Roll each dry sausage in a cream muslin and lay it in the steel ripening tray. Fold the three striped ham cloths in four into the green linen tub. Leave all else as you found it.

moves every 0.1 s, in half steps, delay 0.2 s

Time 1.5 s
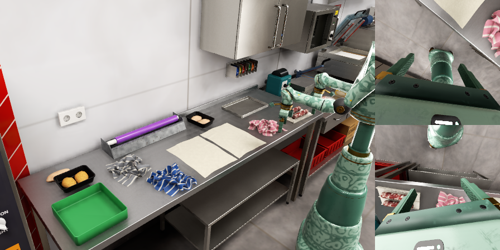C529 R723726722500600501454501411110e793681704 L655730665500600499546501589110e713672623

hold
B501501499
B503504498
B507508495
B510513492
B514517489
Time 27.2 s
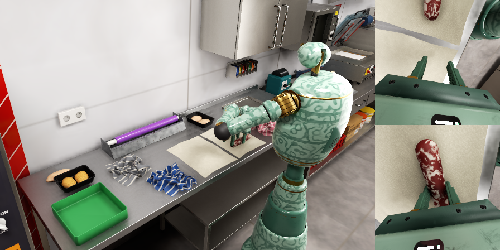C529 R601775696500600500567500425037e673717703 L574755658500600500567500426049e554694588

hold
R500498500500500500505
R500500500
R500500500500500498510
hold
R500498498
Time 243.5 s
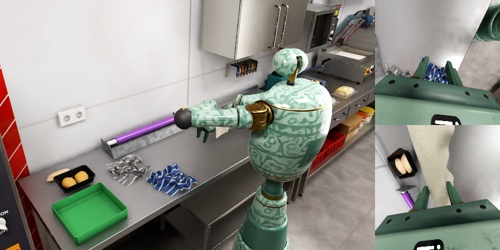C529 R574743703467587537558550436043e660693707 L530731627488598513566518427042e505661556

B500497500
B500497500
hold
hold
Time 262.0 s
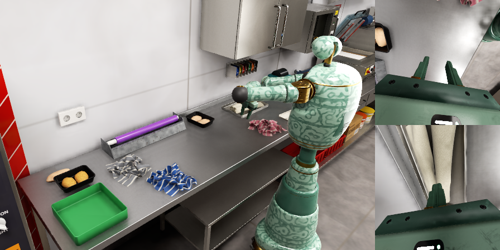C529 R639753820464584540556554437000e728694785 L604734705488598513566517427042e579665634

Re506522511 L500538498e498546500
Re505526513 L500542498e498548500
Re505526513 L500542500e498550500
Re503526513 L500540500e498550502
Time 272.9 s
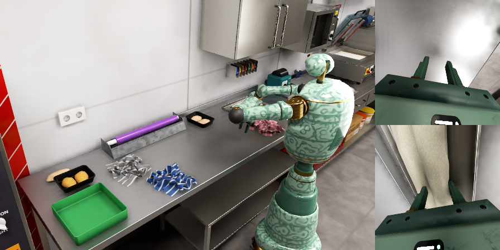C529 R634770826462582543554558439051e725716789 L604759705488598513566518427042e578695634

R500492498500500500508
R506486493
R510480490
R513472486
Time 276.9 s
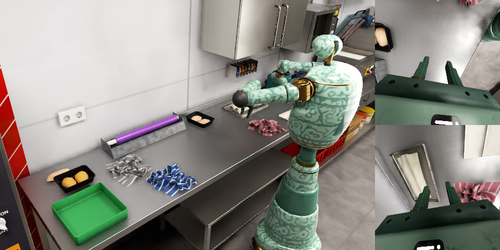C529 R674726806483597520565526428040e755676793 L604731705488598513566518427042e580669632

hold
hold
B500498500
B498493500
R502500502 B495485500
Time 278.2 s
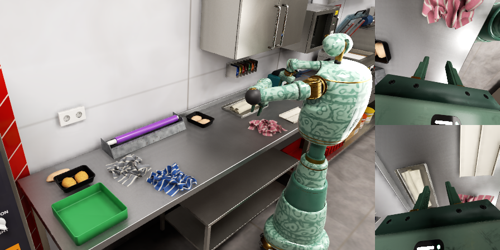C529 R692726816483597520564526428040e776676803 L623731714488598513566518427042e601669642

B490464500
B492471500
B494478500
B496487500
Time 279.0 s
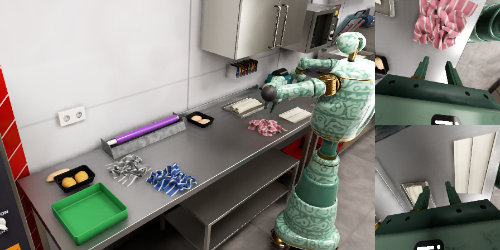C529 R717726828483597520564526428040e798676814 L647731726488598513566518427042e623669653

hold
R504502480498500500500 L505500515498500500497
R501504457496500497500 L504502529
R500506443497500495500 L506504538498500498500
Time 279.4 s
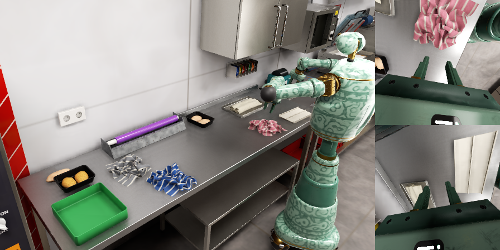C529 R716726827483597520565526428040e797676814 L646731726488598513566518427042e622669653

R500506443497500495497 L506504538498500498500
R501508439495500497497 L508504540496500497500
R499508438495500497500 L508506540496500497500
R497512436493500494500 L508510540496500497497
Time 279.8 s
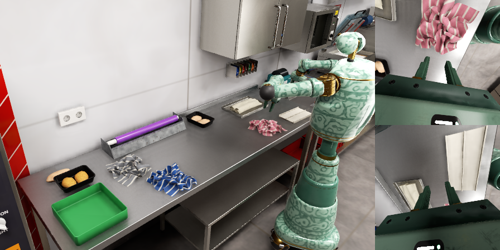C529 R716727819485597518565524428037e796676814 L647732732489599512566516427039e623670661

R495512436493500494500 L508512540498500498500
R496516434495500495500 L507512542498500498500
R495516436495500495497 L509512543496500497500
R494518433493500494497 L510514541496500497500
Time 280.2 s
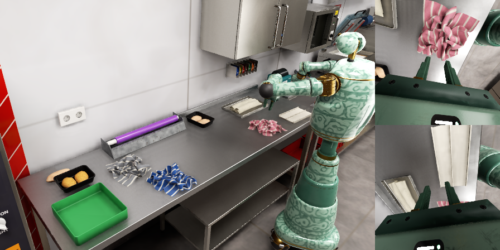C529 R715730804488598513566518427037e792677814 L649734741492599509567512426036e624672671

R491520435493500496500 L510518541496500497500
R491524435493500494500 L510520541499500496497
R488524438495500495500 L510518539499500496500
R486524438495500495500 L511520537498500498500
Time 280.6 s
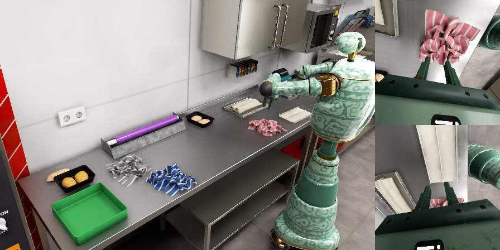C529 R714734791492599510566513426034e785679813 L651738750494600506567508426036e627674680

R484524437493500494497 L511522537496502497500
R484526441493500494500 L511524537496500497500
R481526443493498496500 L511522535496500497500
R479526446493500496500 L512522531496500497497
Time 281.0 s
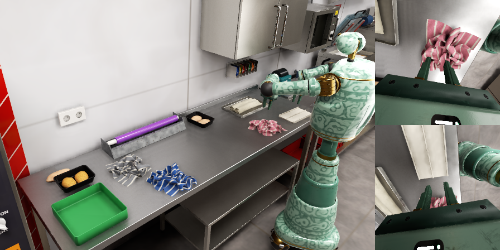C529 R712738779495600506566508426031e776683811 L653742757496600504567505426033e631677689

R478528448495500497500 L512522529
R476530450496500497500 L512526529498500498500
R475528452e463530472 L510526529
R475530456498500500500 L511528527
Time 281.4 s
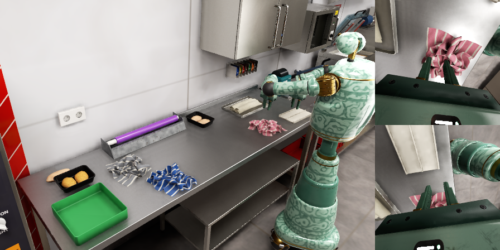C529 R707745767499600501567502425031e766687807 L655747765499600500567501426030e636680696

R474534458 L511530525
R474536458 L512532523
R476536458 L510532522
R475538462 L510534520
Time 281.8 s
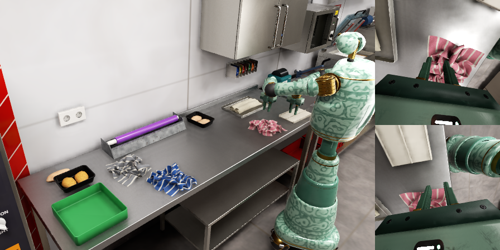C529 R701752758500600500567500425031e759693801 L658753771500600500567500425030e641683702

R474538466500500500497 L510534519
R474538468 L509534516
R476536470 L507534514
R475534472 L507532514
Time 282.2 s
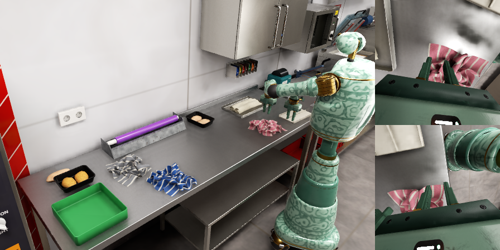C529 R696760750500600500567500426029e752698793 L660761776500600500567500425030e647687706

R479530475 L508528512
R487518485 L505516507
hold
R500500500 L500500500
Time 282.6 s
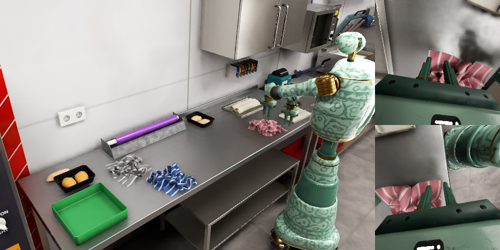C529 R691767744501600500567499426028e748703786 L661767778500600500567500425030e653691710

hold
hold
R498504500 L500504500
R496510501 L500512500
R495516503 L500516500
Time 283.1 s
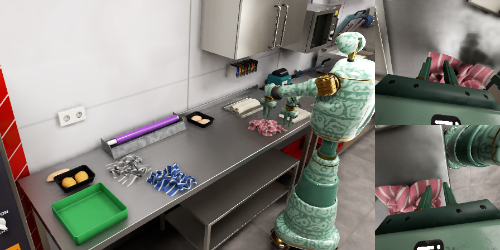C529 R690768743500600500567500426028e747703786 L661768779500600500567500425030e653691710

R495518503500500502500 L500516500
R495518503 L498518500
R496518501 L498518500
R495516503 L498516500
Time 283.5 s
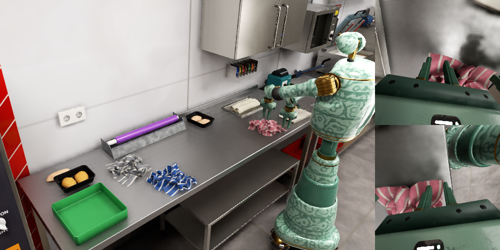C529 R689771744500600500567500426028e747704784 L661771779500600500567500425030e655693710

R496512501 L498514500
R496508501
hold
hold
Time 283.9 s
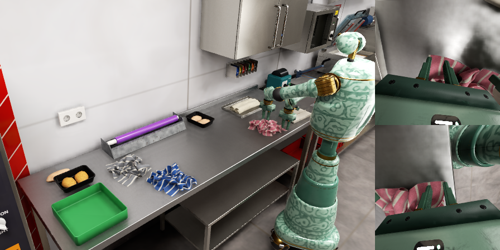C529 R688775745500600500567500426028e748706783 L661775779500600500567500425030e657694711

hold
L500500500
R502500500 L500502500
R502504500 L500504500
R500506498 L500504498
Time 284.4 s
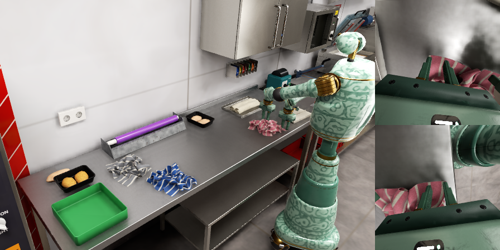C529 R688775745499600500567500426028e747706783 L661775779500600500567500425030e657694711

R500506498 L502506498
R500504498 L500506498
R500504500 L500506500
R500504500 L500504500
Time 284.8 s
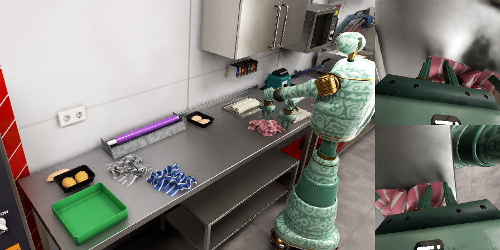C529 R688776745499600500567500426028e748707782 L661776779500600500567500425030e658695711

R500506500 L502506500
R502506498 L502506500
R502506500502500500496 L502506498502500500493
hold
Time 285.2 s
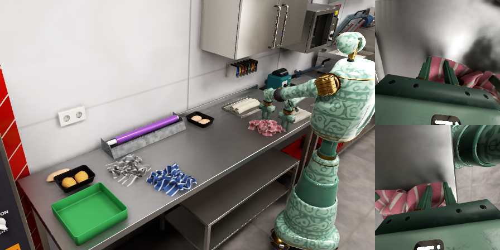C529 R688777745499600500567500425028e748707782 L661777779500600500567500425030e659695712

hold
hold
R500504500500500500495 L500506500498500500497
hold
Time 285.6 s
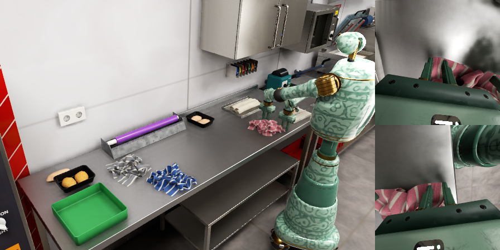C529 R688777745499600500567501426024e748707782 L661777779500600501567501425023e659695711

R500504500500500500496 L498504500500500500495
hold
R502504500500500500495 L500506498500500500496
hold
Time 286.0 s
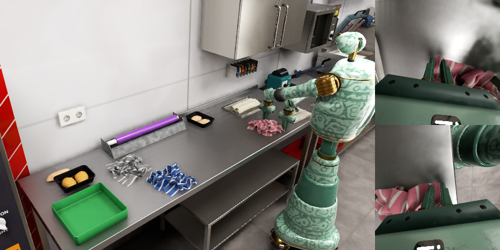C529 R688777745499600500567501426016e748707782 L661777779500600500567500425015e659695712

R502504502500500500497 L500504498500500500497
hold
R500504502500500500497 L500506498500500500497
hold
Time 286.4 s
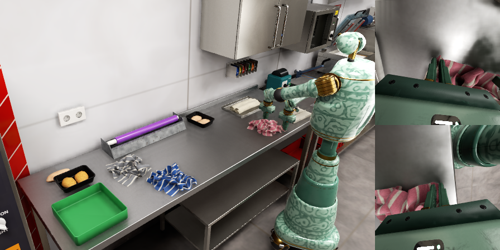C529 R688777744499600500567501426008e748707782 L661777779500600500567500425007e659695712

R502506500500500498507 L500506498500500500505
hold
R502504500500500500500
L500506498500500500497
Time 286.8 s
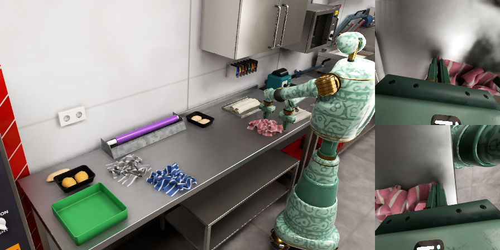C529 R688777745499600500567501426004e748707782 L661777779499600500567501425005e659695712

hold
L500504498500500500505
R500506502500500500495 L500506498500500498495
hold
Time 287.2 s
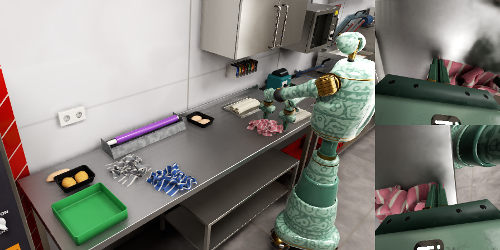C529 R688777744499600500567501426004e748707782 L661777779499600500567501425002e659696711

R502504500
R502504500
hold
hold
L500504498
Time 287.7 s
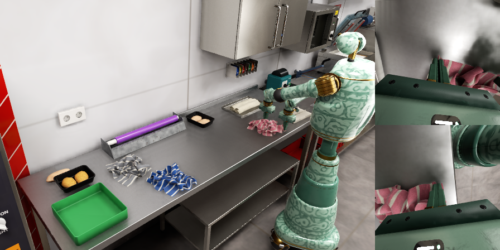C529 R688777744499600500567501426000e748707782 L661777779500600501567500425002e659696711

hold
R502506500
L500506498
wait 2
R500496500500500498500
R502490502501500496520
R501484504
R501482506498500498534
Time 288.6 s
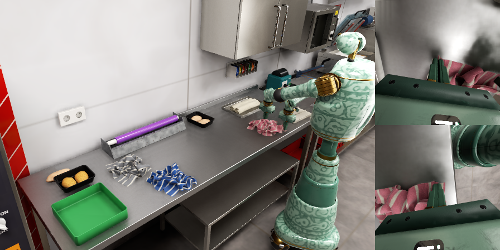C529 R688777745499600500567501426000e748707782 L661777779500600501567500425002e659696711

R498484510
R498488510
R499494506
R500498502
